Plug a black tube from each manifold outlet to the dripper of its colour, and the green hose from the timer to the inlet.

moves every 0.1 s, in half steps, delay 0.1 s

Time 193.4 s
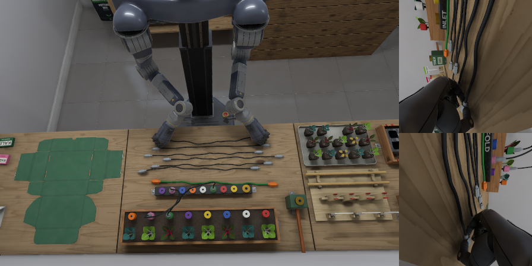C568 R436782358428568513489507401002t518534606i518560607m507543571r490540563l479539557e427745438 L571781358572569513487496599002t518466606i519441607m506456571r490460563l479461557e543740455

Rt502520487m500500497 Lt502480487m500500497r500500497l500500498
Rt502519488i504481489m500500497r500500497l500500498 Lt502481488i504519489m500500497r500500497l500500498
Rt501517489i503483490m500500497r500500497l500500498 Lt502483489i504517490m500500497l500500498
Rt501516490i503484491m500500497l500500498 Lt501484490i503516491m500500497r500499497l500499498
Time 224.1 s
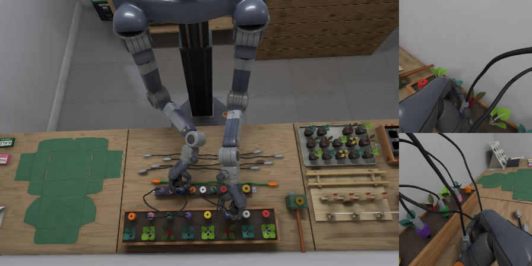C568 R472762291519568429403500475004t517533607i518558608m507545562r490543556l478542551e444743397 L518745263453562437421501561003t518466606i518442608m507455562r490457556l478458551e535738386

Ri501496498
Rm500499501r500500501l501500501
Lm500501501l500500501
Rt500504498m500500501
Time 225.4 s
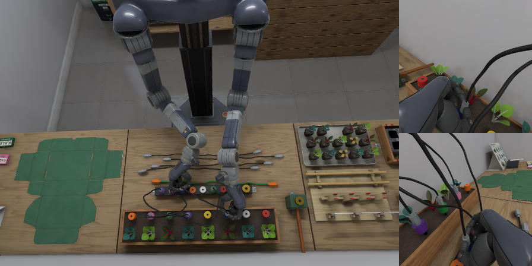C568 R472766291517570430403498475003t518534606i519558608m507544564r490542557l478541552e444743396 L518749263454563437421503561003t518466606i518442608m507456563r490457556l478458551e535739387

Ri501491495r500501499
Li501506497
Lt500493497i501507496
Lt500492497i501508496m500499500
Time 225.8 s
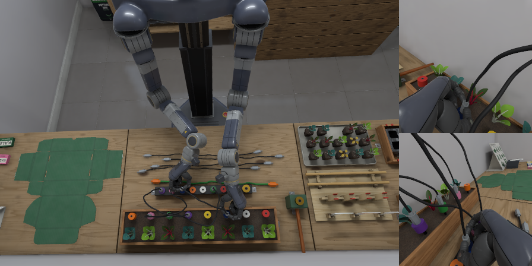C568 R471766291516570430403498475003t518534607i520558608m507545563r490543556l478541551e444743396 L518749263454563437421503561003t518466606i518442608m507456563r490457556l478458551e535738387

Ri500492496 L498504502t500491496i502509495l501500500
Lt500490495i502510495
Rt502515492i502486492m500499501r500499501 Lt501483490i503516490m500500501r500500501
R498506502504500496500t503523485i505479485m500499502l501500501 L500504502500500500500t503475484i505522484
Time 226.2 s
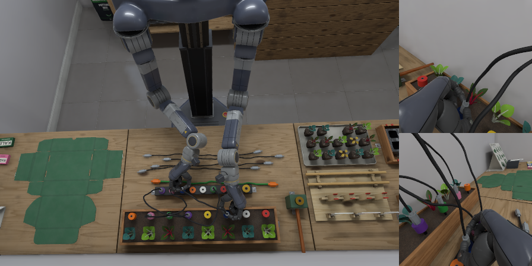C568 R472766291516570430403498475003t518534607i518558608m507545563r490543556l478541551e444743396 L518749263454563437421503561003t518466606i519442608m507455563r490457556l478458551e535739387

Rt504526482i506476482m500500501 Lt503474483i505523483
R500508500504500496500t504527482r499501499l500501500 L498504502498500500500m500500499r500500499
Ri506476481m500500499l500500499 Li505524482
Rt504527481m500500499l500500499
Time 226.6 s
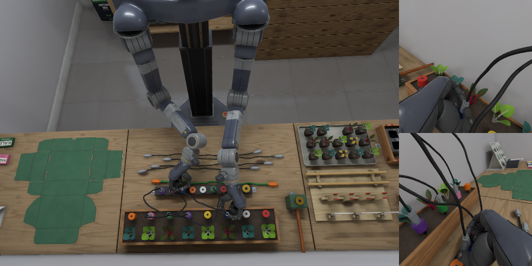C568 R472766291517571431403499475003t518534607i518559609m507545564r490543557l478542552e445743396 L518749263454562437421503561003t519466607i518442608m507455563r490457556l478458551e535739387

R498510502i506475481 L498508502
R498514502 L498512504
R498518502 L500516504
R498522502 L500520502
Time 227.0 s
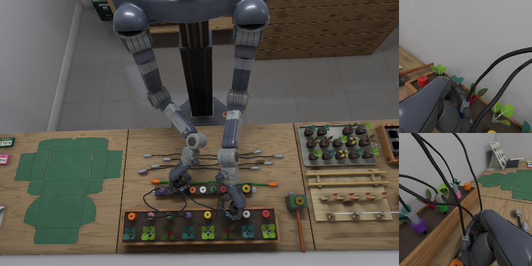C568 R472767291517571431403499475002t518535607i519559609m507545563r490543556l478542551e444743396 L518749264454562436421504561002t519466607i519442608m507455563r490457556l478459551e535739388

R498522502 L498522502
hold
L498518502
R498520500
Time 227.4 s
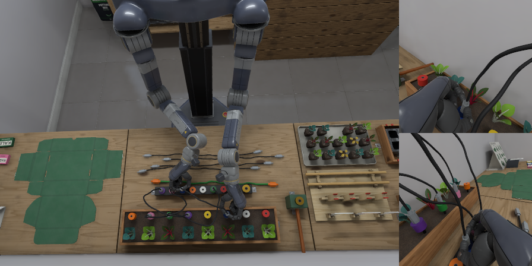C568 R472767291517570431403498475002t518535607i519559609m507545563r490543556l478542551e444743396 L518750263454561436421504561002t519466607i519442608m507455563r490457556l478459551e535739388

hold
hold
hold
R498512502t503524483i505477483m500500501l500500501 L498510502t500486492i502514492
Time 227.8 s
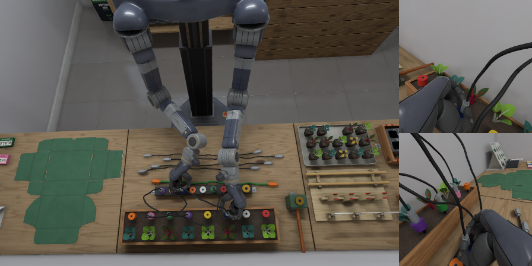C568 R472767291516570431403498475002t518535607i519559609m507545563r490543556l478542551e444743396 L518750263454561436421504561002t520466607i519442608m507455563r490457556l478459551e535739388

R498506502t501514492i502487491m500499505r500500503l501498502 L498504502t499500500i500501500
R498502500t500501499i500500498m500498508r501496506l500499504 L498500502t500502500i500499500
R498498500t499496499i499505499m500500506r501496507l501498505 L498498502t500503500i499497500
R500494498t498495500i496506500m499500506r500498506 L498498502t500504500i499496500
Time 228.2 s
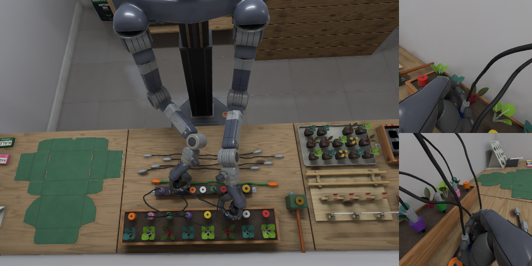C568 R472768291517571432403499475002t519534607i521559608m507543569r490541560l478540554e444743396 L518750263454562437421503561004t520467607i519441608m507455563r490457556l478459551e535739388

Ri498505500m499500504l500500502 L496496500
R498492500i497504500m500500503l500500502 L496486500504500498500t499501500i499497500m500501503r500501502l500501501
R496486500t501500500r500500502 L498478502510500494500m500501507r500503503l500501504
R496482500t500501500l501499502 L500476502512500494500t498499500m500502507r500502506l500501503
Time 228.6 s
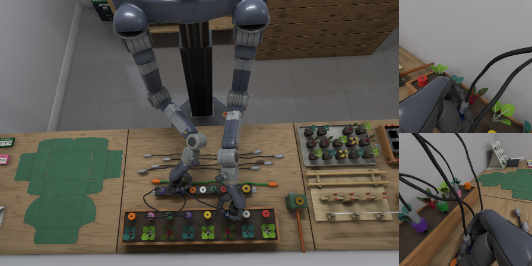C568 R472766291517571432403500475009t517530607i518564607m506544574r490540565l478539558e445743395 L518748263455565439421502561009t519470607i518437608m507456566r490459558l478459553e535738386

R498482500l500500502 L500480502510500496500m500501507l501501506
R498488502l500500501 L500486502506500498500m500500505r500500503
Lr500500502
Lr500500502l500500502
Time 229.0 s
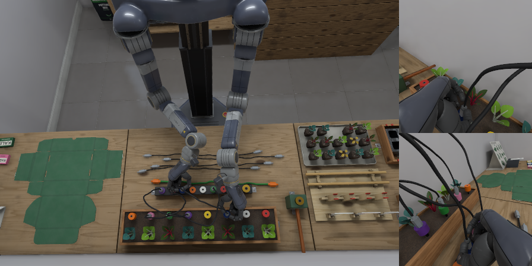C568 R472764291518571432403500475009t517531607i517565608m506544574r490540566l478539559e445743395 L518746263456569443421500561008t518470607i518436608m507457573r490460562l479460558e534736383

Ri499500501 Lr500500502
Rt501504500i500497501 Lt500496499i500504500r500500503
Rt500504500i500495500 Lt500495499i500505500
Ri501494500 Li500505500
Rt500502500i501495500 Li501504500
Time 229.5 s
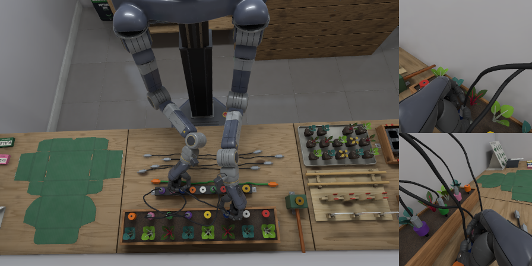C568 R471764291518571432403500475003t517534607i518561608m507544574r490540566l478539559e445743395 L518746263456569443421501561002t518466606i518440608m507456574r490460566l479460559e534736383

hold
Rt500501500 Lt500499500i500501500
Rt500499499i500498499 Lt500501500i500502499r500500499
Rt501504497i501493496m500500498r500501498l501500499 Lt501496498i501506497m500500498r500500497l500500498
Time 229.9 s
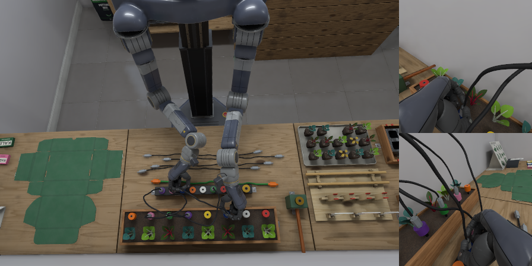C568 R471764291518571432403500475000t517535607i519558608m507544574r490540566l478539559e445743395 L518746263456569443421501561000t518464606i519443608m507456574r490460566l479460559e534736383

Rt501509495i502489494m500500497r500500497l501500497 Lt500500499i500501499m500500501r499500500l500501500
Rt501510495i502490494m500500497r500500497 L502500502t500499501i500498501r500500501
Rt500500501i500503501m500500502r500500501l500500501 Lt499500501i499497501
R500502504i499504501m500500502l500500502 L502502504
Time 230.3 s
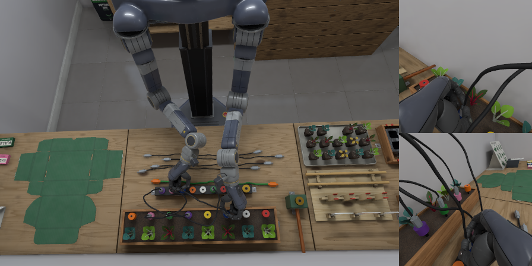C568 R471764291518571432403500475000t518537605i519555607m507544572r490540564l479539557e445743395 L518746263456569443421501561000t518464606i519443608m507456574r490460566l478461559e534736383

R500506504t500500502 L500506504
R500510502i499503501m500500501r500500501l500500501 L500508502
R500512502 L500512502
R498512502 L500512502
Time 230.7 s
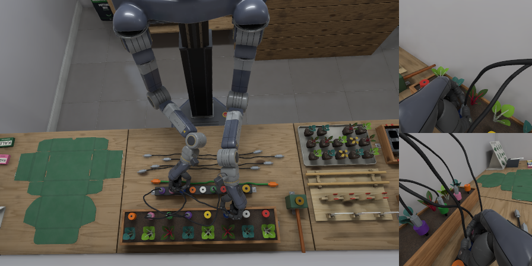C568 R472764291518571432403500475000t519538606i518558608m507544574r490540566l479539559e445743396 L518746264456569442421501561000t518463606i518442608m507456575r490460566l478461559e535737384

Rt498499501
Li500501500
Rt498498501i500500501
Rt497498501 Lt499501502
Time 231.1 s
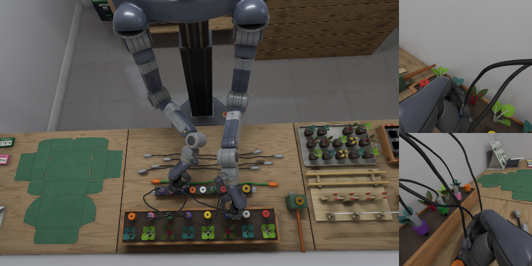C568 R472764291518571431403500475000t519538606i518558607m507544574r490540566l479539559e445743396 L518747264456569442421501561000t518463605i518443607m507456575r490460566l478461559e535737384

Rt498501500i500499500 Lt498501502i500500501
Rt499504498i500496498m500500497r500500498l500500498
Rt500507497i501494497r500500497l501500497
Rm500500497
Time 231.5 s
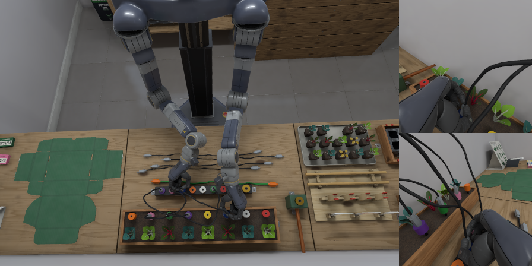C568 R472765291518571432403500475000t519538606i518558607m507544573r490540565l479539558e445743396 L518747264456569442421501561000t519463606i519443608m507456575r490460566l478461559e535737384

Rm500500497r500500497l501501497
Rm500500497r500500497 Lt497501501
Rm500500497l500500498
Rm500500497r500500497l500500498
R500510502 L500512502
R500516502i501495498m500500497r500501497l500501498 L500516502t496502501
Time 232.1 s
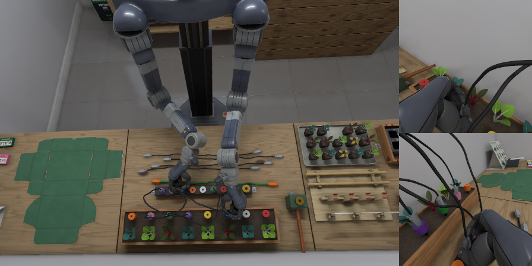C568 R472765291518571432403500475000t519538606i519558607m507544567r490540560l479540554e445743396 L518747264456569442421501561000t518463606i519443608m507456575r490460566l478461559e535737384

R500522502 L500524502t496502502
R502526502t499505498m500500497l500501498 L500528504
R502530502m500501498r500501499 L500534504
R502534502t499506497i501494498l500501499 L500538502i499499501
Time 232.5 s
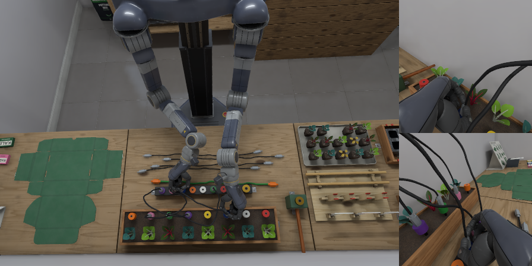C568 R472765291518570431403500475000t520538605i519558606m507544564r490541558l479541552e445743396 L518747264456568441421502561000t518463606i519443608m507456575r490460566l478461559e534737384

R502532500t499508496i501492497r499501499 L500540502t495502502
Rr499501499
Rt499509496i501491497 Lt498500500i500501500m500500499
R502528502i501491496r500502499 Lt500497498i501504499m500500497r500500498l501499498
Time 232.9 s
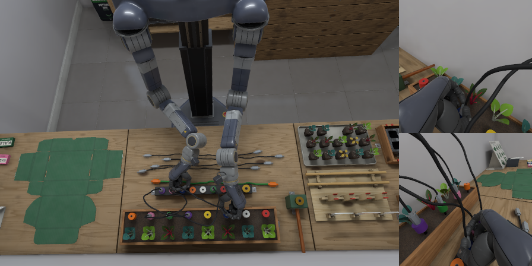C568 R472766291518570431403500475000t520538605i520558606m507545563r490542556l478542551e445743395 L517747264456567441421502561000t518463606i519443607m507456575r490460566l478461559e534737384

Lt500493496i501507497r500500497
Lt500490496i501509497m500500497l501499497
L502536502t500489495i501509496m500500497r500500497
R500528502t499510495i501490496 Lt500488495i502510496m500500497r500500497l500500498
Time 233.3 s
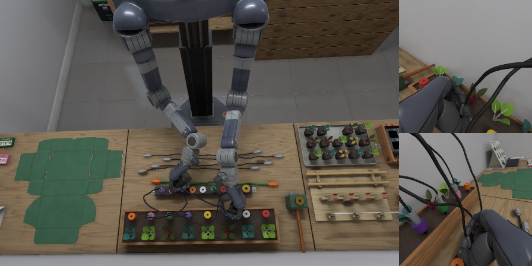C568 R472766291518570431403500475000t520539605i520558606m507545563r490543556l478542551e445743396 L518747264456568441421502561000t519464605i519444605m507456571r490460563l479460557e534737384

Lm500500497r500500497l500500498
Lm500500497r500500497l500500498
hold
Lm500500497r500499497l500499498
